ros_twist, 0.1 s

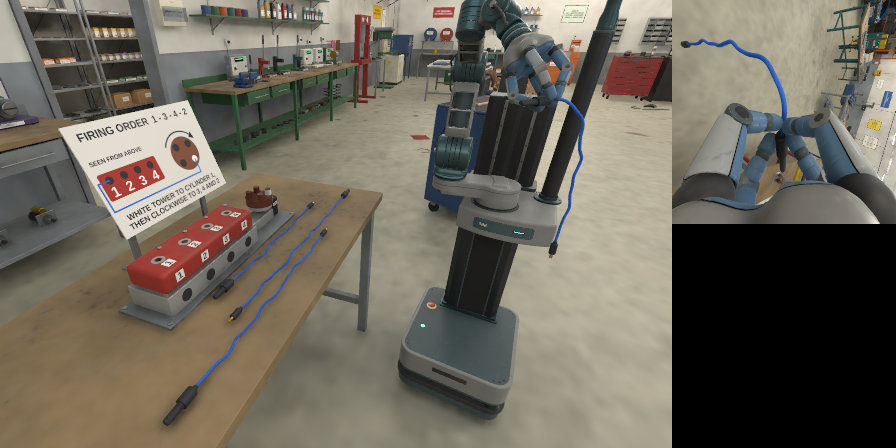R 400 63 502, 55 56 -62, 81 -20 55, 11, tips 0 -16 153, 8 0 153, 0 14 153, -25 0 157. Base. Camera 1280 29 617, -77 -42 -49, -48 88 0

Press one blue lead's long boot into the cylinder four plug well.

twist: {linear: {x: 0.000, y: 0.000, z: 0.000}, angular: {x: 0.00, y: 0.00, z: 0.00}}
gripper: {position: 0.000}
thumb: {thumb_x: 0.000, thumb_y: 0.000, thumb_z: 0.000}
index: {index_x: 0.000, index_y: 0.000, index_z: 0.000}
middle: {middle_x: 0.000, middle_y: 0.000, middle_z: 0.000}
ring: {ring_x: 0.000, ring_y: 0.000, ring_z: 0.000}
cmd_vel: {linear: {x: 0.008, y: 0.000}, angular: {z: -0.01}}
